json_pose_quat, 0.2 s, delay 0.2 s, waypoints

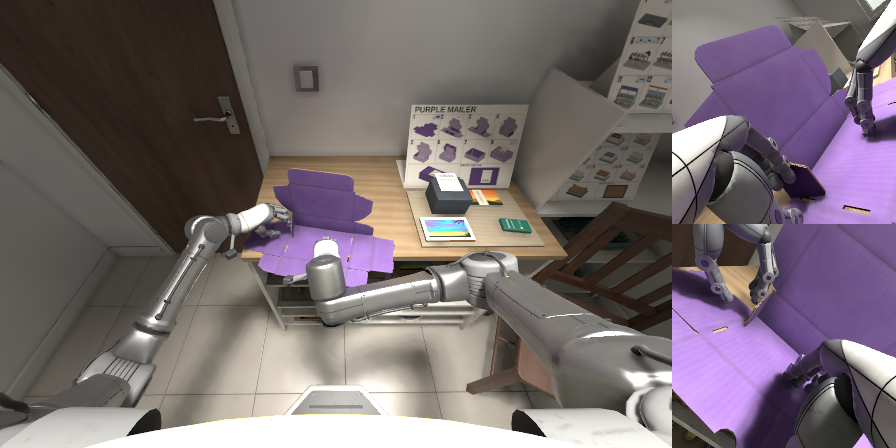R 504 41 830, 13 0 -99, 99 1 13, 104, tips 9 -10 132, 25 112 135, 7 113 135, -11 113 132. L 624 178 862, 31 -39 -87, -53 69 -50, 26, tips 15 -29 134, 24 -71 135, 6 -72 135, -11 -73 131. Base. Head 0 50. Camera 130 2 1471, 64 0 -77, 0 -100 0
{"right": {"position": [0.504, 0.041, 0.830], "rotation": [0.047, 0.701, 0.710, 0.046], "gripper": 0.104, "thumb": [0.009, -0.010, 0.132], "index": [0.025, 0.112, 0.135], "middle": [0.007, 0.113, 0.135], "ring": [-0.011, 0.113, 0.132]}, "left": {"position": [0.624, 0.178, 0.862], "rotation": [0.085, -0.312, 0.914, -0.244], "gripper": 0.026, "thumb": [0.015, -0.029, 0.134], "index": [0.024, -0.071, 0.135], "middle": [0.006, -0.072, 0.135], "ring": [-0.011, -0.073, 0.131]}, "base": [0.000, 0.000, 0.000], "head": [0.002, 0.871]}

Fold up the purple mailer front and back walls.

{"right": {"position": [0.504, 0.039, 0.825], "rotation": [0.040, 0.701, 0.711, 0.039], "gripper": 0.092, "thumb": [0.010, -0.006, 0.133], "index": [0.025, 0.111, 0.135], "middle": [0.007, 0.103, 0.137], "ring": [-0.011, 0.112, 0.132]}, "left": {"position": [0.616, 0.175, 0.888], "rotation": [0.059, -0.261, 0.940, -0.211], "gripper": 0.027, "thumb": [0.014, -0.028, 0.134], "index": [0.025, -0.073, 0.135]}, "base": [0.000, 0.000, 0.001], "head": [0.005, 0.870]}
